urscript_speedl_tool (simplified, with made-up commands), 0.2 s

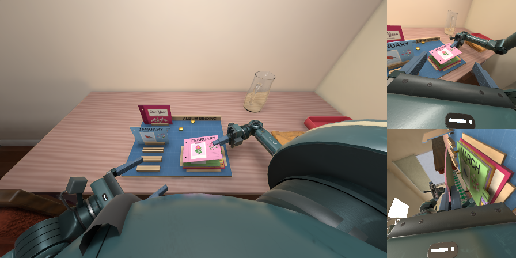R 100 471 356, -93 14 -34, 14 99 0, 3. L -122 349 156, 68 20 70, 72 -1 -70, 110. Base. Head -27 46. Camera 1332, 0 72 69, 100 0 0

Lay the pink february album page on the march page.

right: speedl(in_tool([0.002, 0.031, 0.000, 0.02, 0.01, 0.00]), a=5)
right: rq_move(253)
left: speedl(in_tool([0.000, 0.000, 0.000, 0.00, 0.00, 0.00]), a=5)
left: rq_move(0)
set_base([0.000, 0.000, 0.00])
set_head([0.00, 0.00])
